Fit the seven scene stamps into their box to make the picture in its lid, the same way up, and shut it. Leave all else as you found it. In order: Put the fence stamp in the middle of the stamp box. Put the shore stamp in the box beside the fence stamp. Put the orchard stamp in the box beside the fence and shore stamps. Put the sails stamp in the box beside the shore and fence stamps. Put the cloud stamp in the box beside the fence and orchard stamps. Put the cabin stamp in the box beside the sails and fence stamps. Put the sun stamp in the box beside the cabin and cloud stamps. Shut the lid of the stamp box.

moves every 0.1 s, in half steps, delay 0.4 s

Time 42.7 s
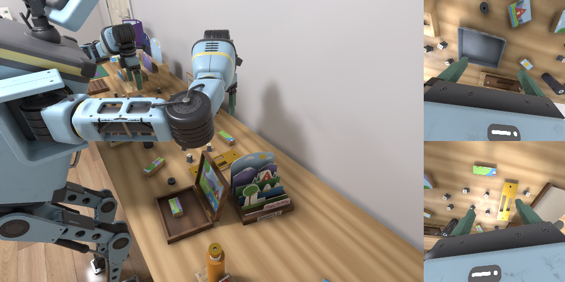C536 R502605443500600501577500437094e484568367 L410612520500600500552500415110e357591566

R508566510501516498500
R503544502500508500500
R501522498502504501500
R500508500
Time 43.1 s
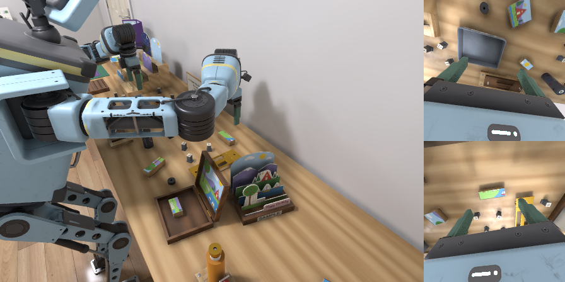C536 R508624456500600500559500419100e485575383 L410613520500600499552499415110e357591566

hold
hold
R497522501
R495542504
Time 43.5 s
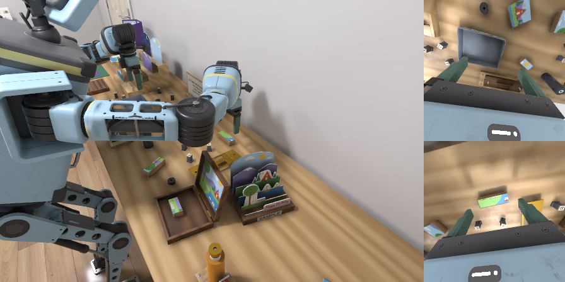C536 R509632456500600500554500416100e484580384 L410613520500600499552499415110e357591566

R495548504
R497540505
R499534502
R499526502
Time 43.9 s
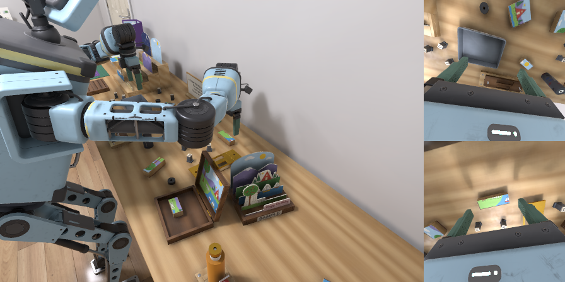C536 R508635457500600500554500416100e484581384 L410613520500600499552499415110e357591566

R500516500
Re500494500
hold
R500498500500500500474
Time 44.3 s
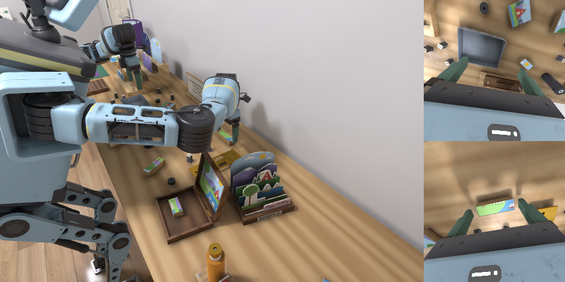C536 R508644457500600500554500416100e484585385 L410613520500600499552499415110e357591566

hold
R500502500
hold
hold
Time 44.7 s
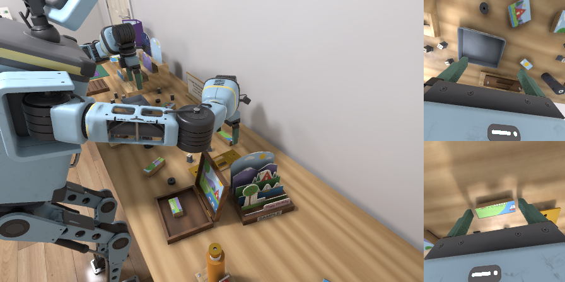C536 R508645457500600500554500416100e483585385 L410613520500600499552499415110e357590566

hold
R500464500498500499490 L500468500e507470505
R496424499498502499500 L500434500e513438509
R478392500501506498500 L500402500e515410510
R452390496500510500500 L500388500e513398506
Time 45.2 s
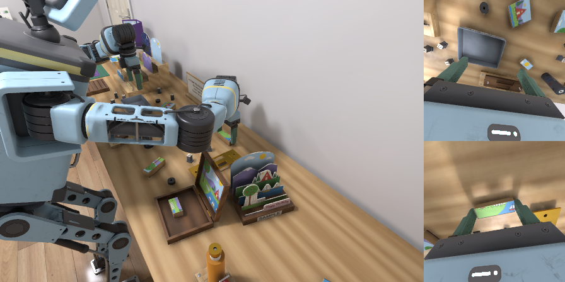C536 R508645457500600500554500416082e483585385 L410613520500600499552499415110e357590566

R420406493500510500500 L500382500e507392500
R390438490500510500500 L498392499e501400496
R374468489500512500500 L498416499e497418493
R367488489501512503500e500496493 L500442500e496442492
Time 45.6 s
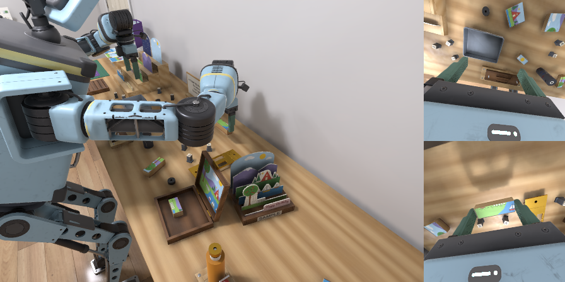C536 R505628457501600500551500414082e484580384 L410597520500600500552500415110e359579568

R368502491501510503500e501508506 L502470501
R375510491499510502500
R401512495499508502500
R430518496501506503500
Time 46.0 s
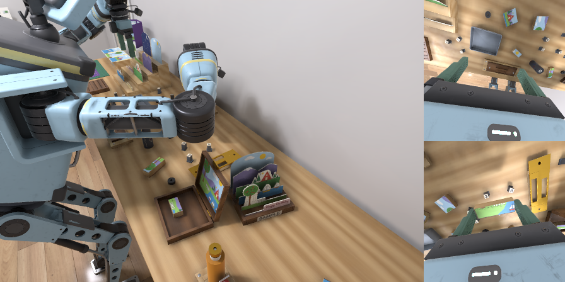C536 R481616455502600500544500410082e485574380 L410576520500600500552500415110e360558567

R463514497
hold
hold
hold
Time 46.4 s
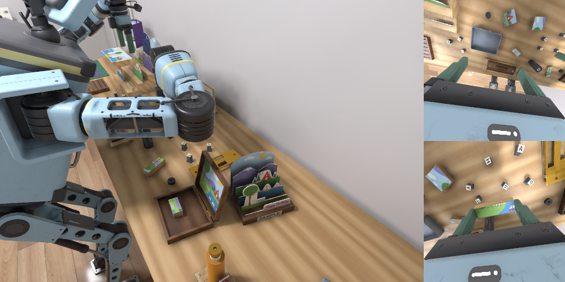C536 R457618453501600500538499408082e485575383 L410574520500600500552500415110e359554567

B499499500
B498496500
B496492500
B493487500
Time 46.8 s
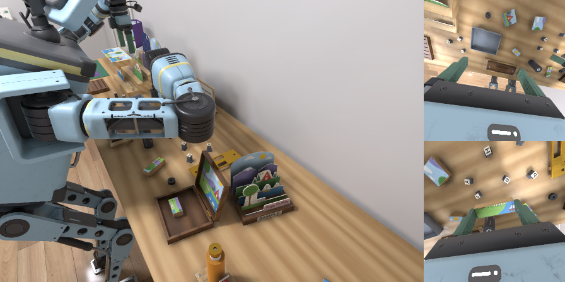C536 R454619453500600500537500407082e485577384 L410574520500600500552500415110e359554567

B490483500
B488479499
B487475499
B485472499
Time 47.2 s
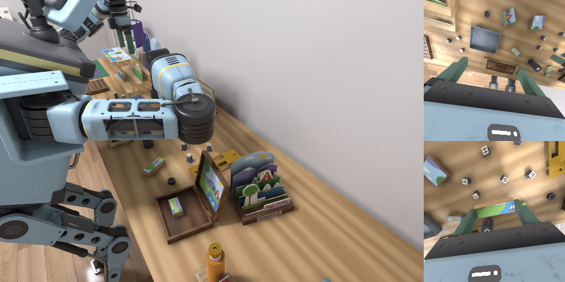C536 R455619451500600500537500407082e485577382 L410574518500600500552500415110e359555565

B483470500
B482468500
B481465500
B480463499
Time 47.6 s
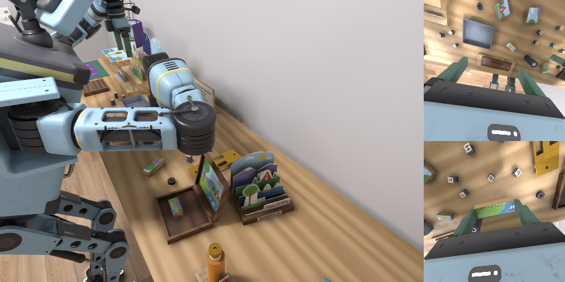C536 R455619439500600500537500407082e485577372 L411574507500600500552500415110e360555555

B479462499
B479462499
B479462499
B479463499
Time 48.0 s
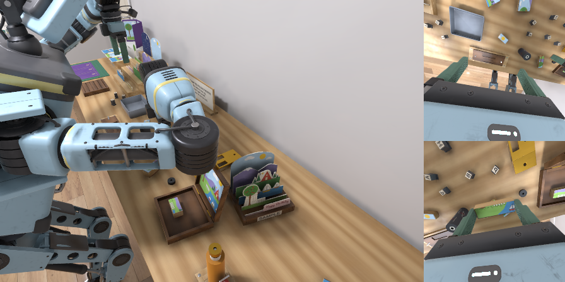C536 R456619423500600500537500407082e486577356 L412574490500600500552500415110e361555539

B480464500
B481465500
B482467499
B483470499
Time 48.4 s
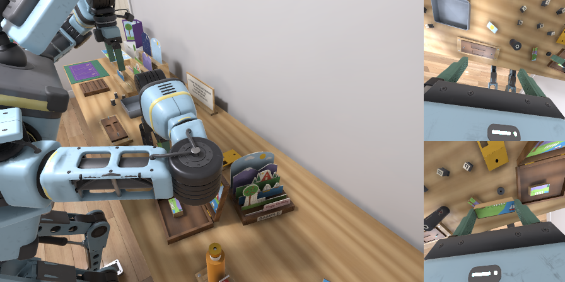C536 R457619403500600500537500407082e487577336 L413574471500600500552500414110e363554520

B485473500
B487476500
B488479499
B491483499
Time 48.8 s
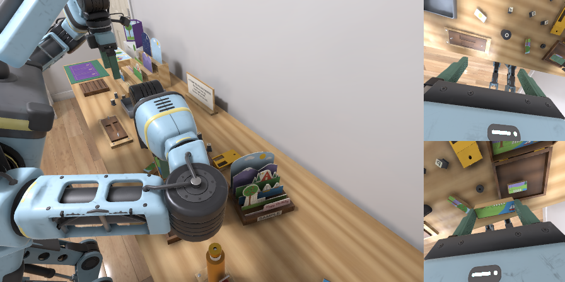C536 R458619386500600500537500407082e488577319 L414574454500600500552500414110e364555503

B493488500
B495492500
hold
hold
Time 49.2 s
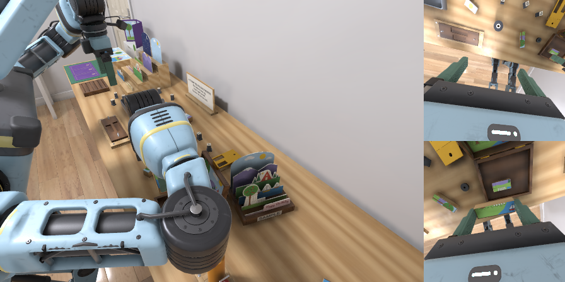C536 R458619374500600500537500407082e488577306 L415574442500600500551500414110e364554490

hold
hold
hold
R498534499 L520502482500524500495e513482492
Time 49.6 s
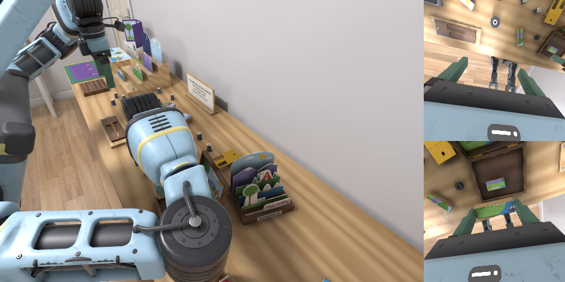C536 R458619371500600500537500407082e488577302 L414574439500600500551500414110e364554486

R498566499 L543506466500550500486e528460480
R498574499 L562510453500570500500e539448471
R498558499 L571510447500584500492e549442461
R498532499 L575512445501590498500e559450453
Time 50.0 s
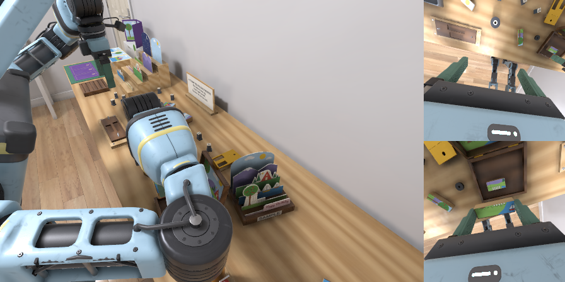C536 R458620372500600500537500407082e488577302 L415574439500600500550500413110e364554486

L573516443499590497492e568480454
R500500500 L563536451498590499500e568516464
L550560462500590500492e556540478
L533578477501590498500e541554490
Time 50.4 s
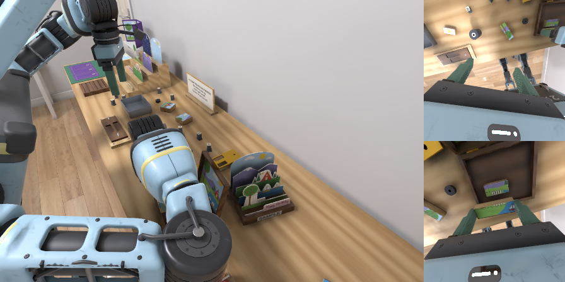C536 R458634371500600500536500407082e487584301 L429576428499600500496500400088e373544480

L520590485500592500492e526562501
L511592491498590499500e515558506
L507594493498590499491
L505598496500590500500
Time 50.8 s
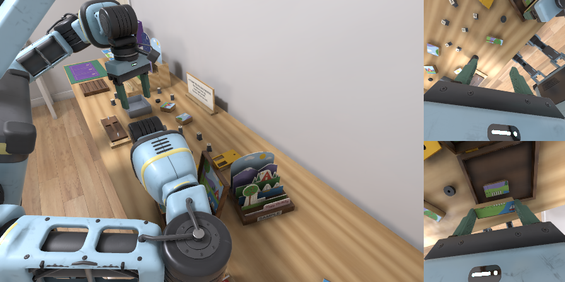C536 R458634371500600500537500407082e487584301 L441586419499600500435500424072e386545472

L505592496501590498494
L503588499500584500500e499548504
L501578498500574500496e498538503
L500562500500558500500
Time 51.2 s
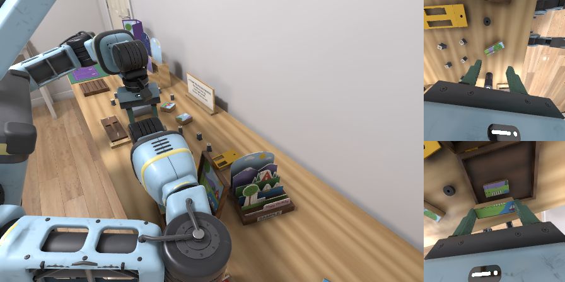C536 R458634371500600500537500407082e487585301 L443606417500600500402500481055e391559473

L500548500500542500500
L502538501500528500500
L500530500500518500500
L500516500498510499500
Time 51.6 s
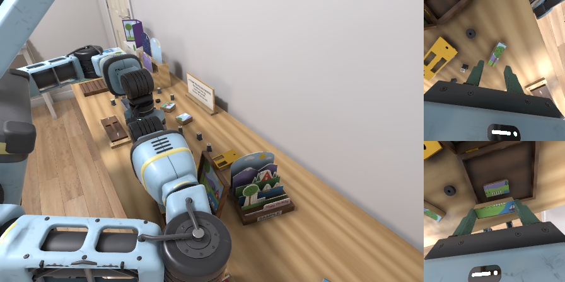C536 R458634371500600500537500407082e487584301 L444624416500600500408500539045e392570473

hold
R500500500 L500500500
hold
R500502500 L498504499
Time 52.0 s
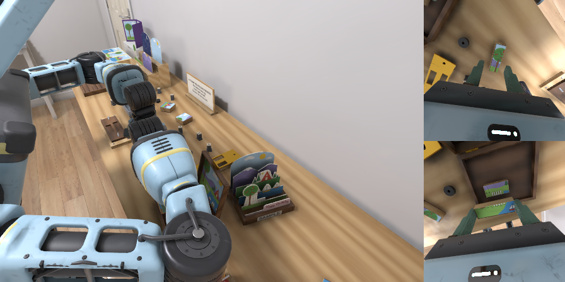C536 R458634371500600500537500407082e487584301 L444632416500600500418500557045e392575473

R503508499 L495522504
R503514499 L491540506503500499500
R503520499 L492544504
R500522500 L495540504
R502516501 L498534503
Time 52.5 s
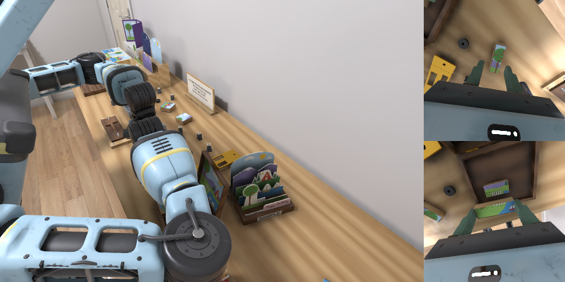C536 R458634371500600500537500407082e487584301 L444632416500600499418500557045e391575473

R503508502 L499528502500500500472
R503510502 L500518500
R500516500
R497518501
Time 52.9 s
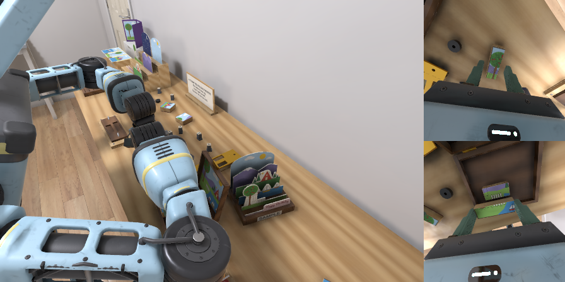C536 R458638371500600500536500407082e487587300 L443641417500600500418500557045e390580473

R496516502
R496510502
hold
hold
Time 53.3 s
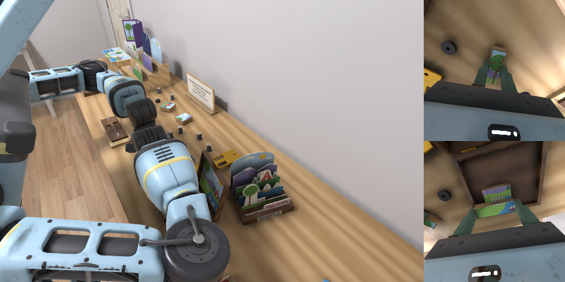C536 R459641371500600500537500407082e486588300 L443645417500600500418500557026e390582473

hold
R500500500500500500510
R500500500500500500509
hold
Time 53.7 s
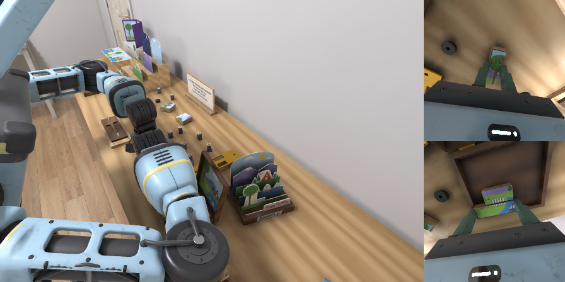C536 R458643372500600500537500407082e486589300 L443645417500600500418500557026e390582473

hold
hold
hold
R501464498500498500500 L500470500500498500500e501478503
R504426498500498500495 L500438500500490500500e502462504
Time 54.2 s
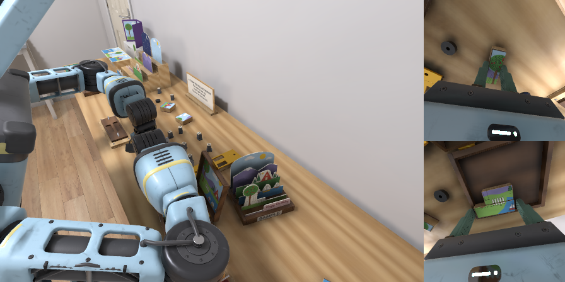C536 R458643372500600500537500407091e486589300 L443645417500600500418500557026e390582473

R515396496500492500500 L502422497500462500500e503458502
R530388492499488502495 L506424492500432500500e511464495
R559392485500486500500 L513426485500418500500e518464488
R585410476500484500495 L519432476500414500500e526466479
R605434468500484500500 L528440463500414500500e532468471
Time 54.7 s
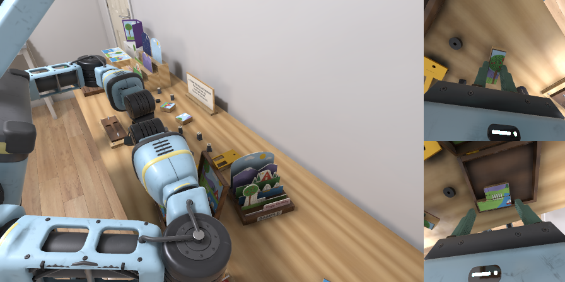C536 R459633371500600500538500408086e487585301 L443636417500600500414500551026e390578474

R615456463497484501495e496468453 L535452453500414500500e543472459
R622474457497486501500e494476452 L543468447500414500500e548480451
R621488452500486500496 L545482441500414500500e550488445
R619494444501484498500 L546492440498414499500e548492441
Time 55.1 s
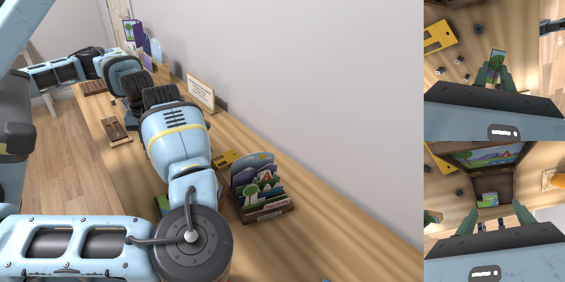C536 R473611368500600501548501412077e488574295 L446621413500600501400500493026e393570472

R616498437498484499495 L546504440499414497500e542494442
R612500429498484499500 L547516442501412498500e538500441
R607504423498484499495 L545528446500414500500e535508442
R599504415498484499500 L536542454498416499500
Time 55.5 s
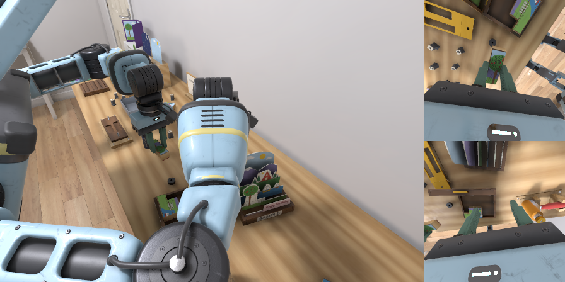C536 R499606358499600501558501418068e487569285 L455615401499600500424500435026e403566461

R594508409500484500496 L528556463501416498500
R591516407501486498500 L519556476501426498500
R585530405499486497495 L512552486499440497500
R575548408498484499500 L505544493498458499500
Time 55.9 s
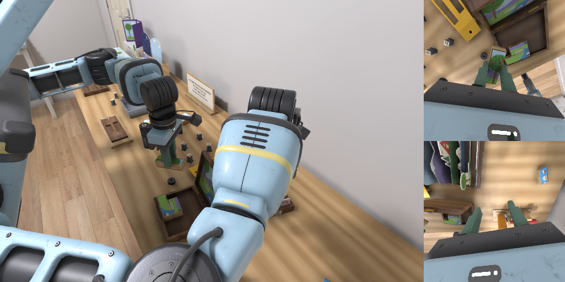C536 R523606342499600500567501426058e485568279 L464619389499600500478500402026e412565448

R567568417498484499496 L501534498500474500500
R549586439498486499500e496520495 L500520500
R530592460498488499500
R515574481498490499500 L500500500500500500500
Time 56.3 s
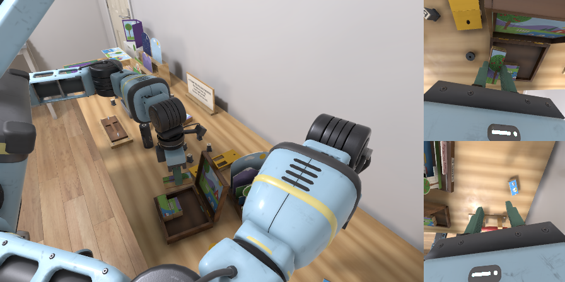C536 R542610322500600501575501433049e484569274 L468631384500600500529500404026e416572442

R506548495
R502524501501498498500
R500508500
hold
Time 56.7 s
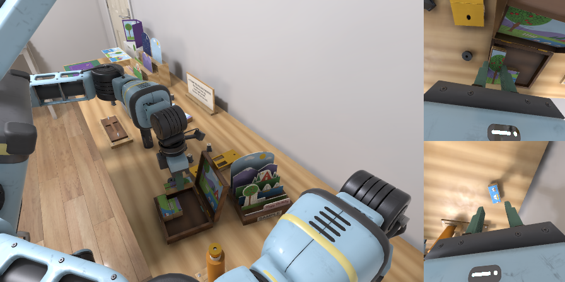C536 R551628309499600500581500441045e484574273 L468634384500600500536500407026e416575441

hold
hold
hold
R502520504 L501506498e502496497
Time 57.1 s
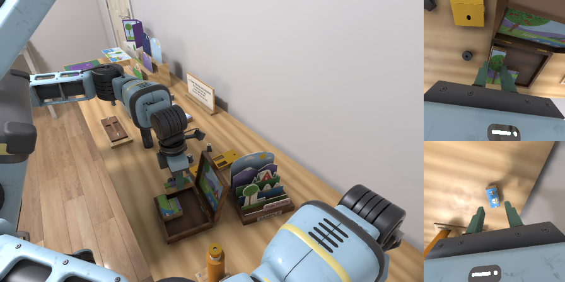C536 R551632309500600500582500443045e484577273 L468634384500600500536500407026e416575441

R502540508 L502514497
R502546508 L504520498
R502538504 L501522498
R502530501 L498516496
R500524500500500500473 L497508493
R500516500 L499510494
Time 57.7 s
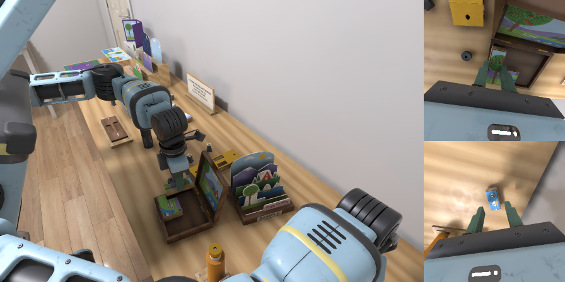C536 R552637310500600500582500443045e484578274 L468636384500600500536500407026e416575441

L499516497
L499518502
L501518503
L501512503
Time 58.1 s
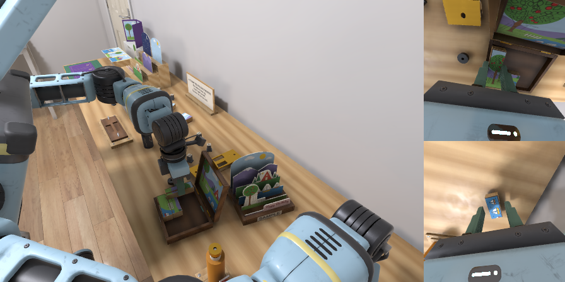C536 R552643310500600500582500443041e484581276 L468639383500600500536500407026e416577440

hold
L499500502500498500500
hold
hold
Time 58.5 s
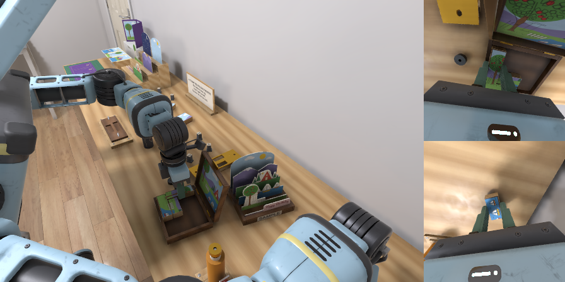C536 R552644310500600500582500442026e484582276 L468643383500600500536500407026e416579440

L500500500500500500510
L500500500500500500509
hold
hold
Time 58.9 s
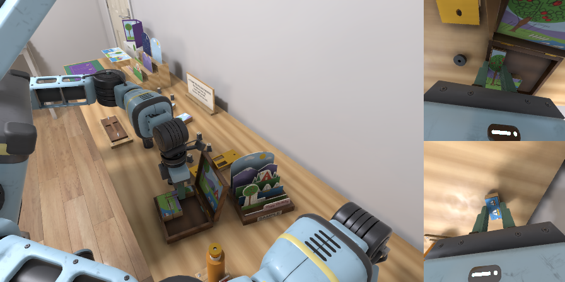C536 R552644310500600500582500442026e484582276 L468643383500600500537500407026e416580440

hold
hold
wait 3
R500472500 L500466500
R500438500 L500428500500500500505
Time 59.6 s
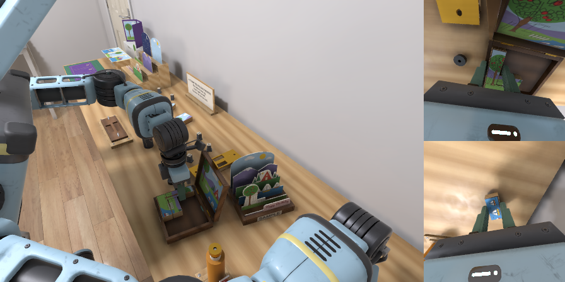C536 R552644310500600500582500442026e484582276 L468643383500600500537500407035e416580440

R500406500 L499394502e501438506
R500390500 L495380504500500500505e498430506
R500380500 L490372510e492428512
R500384500 L483376518499500502505e487432515
R499394502 L476378525
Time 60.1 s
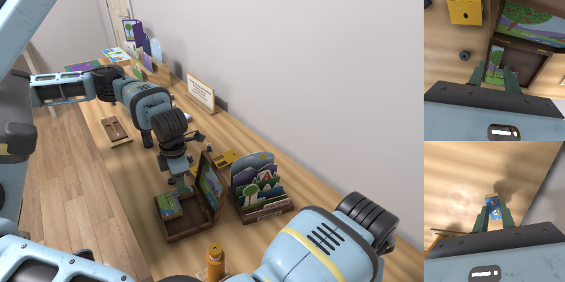C536 R552636310500600500582500442026e484579275 L468633383500600500537500407040e416576440

R499404502 L466382532500500500505
R498426499e501480513 L452394545e463440543
R500444500e503474514 L441404557502500501505e449432553
L427426571e432436567
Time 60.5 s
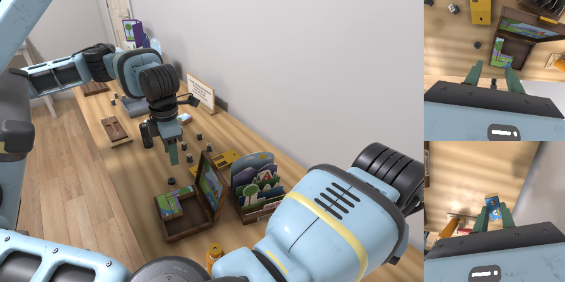C536 R552610310500600501582500443026e484569276 L465606386500600499537499407050e414561443

R502492501 L418444580500500500505e415442578
L411474587499500502500e411476584
L410488589499500502504e409500583
R500500500 L409498590e404512580
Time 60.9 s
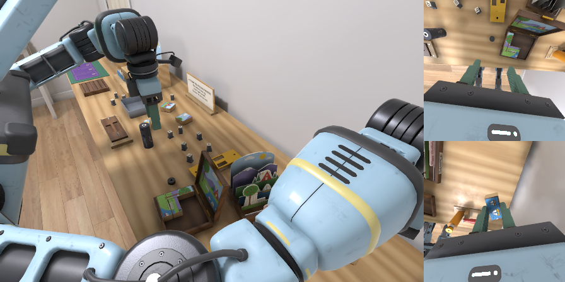C536 R552596310500600500582500443026e485563279 L454583397500600500537500407060e407548452

L408504592501500503505
L410508589
L417510581
L435514562
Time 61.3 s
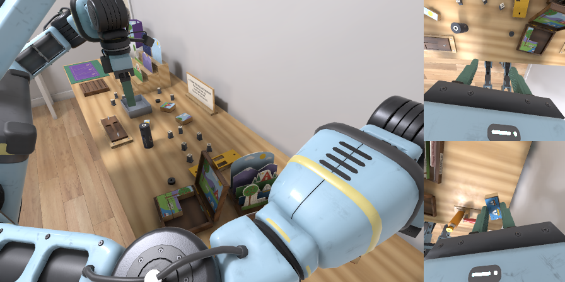C536 R552596310500600500582500443026e485562279 L435578415501600500537500407069e387541469

L456516543
L478512521
L494506505500500500500
hold
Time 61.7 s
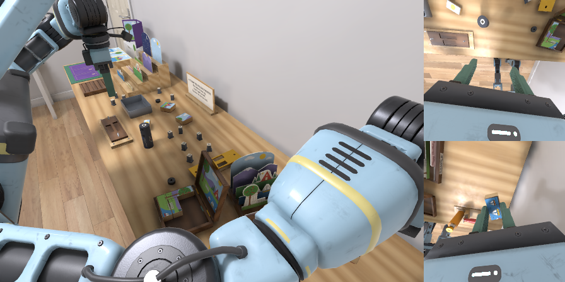C536 R552597310500600500582500443026e485562279 L417579433500600500537500407074e366546483

hold
hold
B500502500
B501505500
